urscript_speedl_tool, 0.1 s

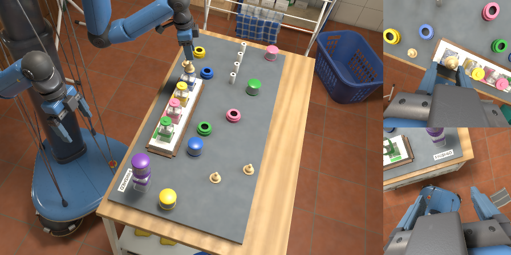R -279 869 644, 30 95 -13, -40 0 -92, 94. L 61 899 1031, 23 97 -1, -6 0 -100, 40. Base. Camera 1950, 6 80 60, 100 -7 0

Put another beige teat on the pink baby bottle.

speedl(in_tool([0.000, 0.000, 0.000, 0.00, 0.00, 0.00]), a=5) # right
rq_move(0) # right
speedl(in_tool([-0.053, -0.202, 0.080, -0.12, -0.21, 0.67]), a=5) # left
rq_move(124) # left
set_base([0.000, 0.000, 0.00])
